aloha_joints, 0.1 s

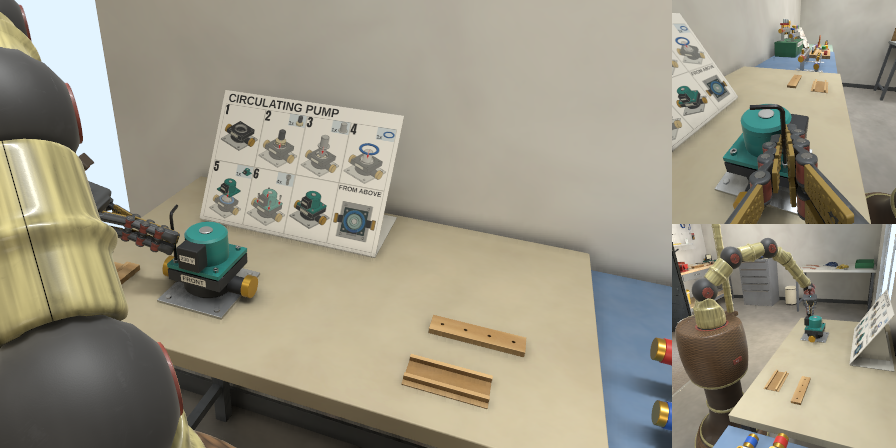R joints -68 49 23 67 -49 96 -34, 424 432 121, 48 -80 -35, -85 -53 4, 5. Torso joints 259. Base. Camera -78 -266 618, 72 49 -49, 58 -81 4
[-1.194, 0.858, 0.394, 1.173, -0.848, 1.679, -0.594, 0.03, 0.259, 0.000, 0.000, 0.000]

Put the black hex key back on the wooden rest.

[-1.194, 0.844, 0.392, 1.181, -0.847, 1.686, -0.601, 0.00, 0.259, 0.000, 0.000, 0.000]
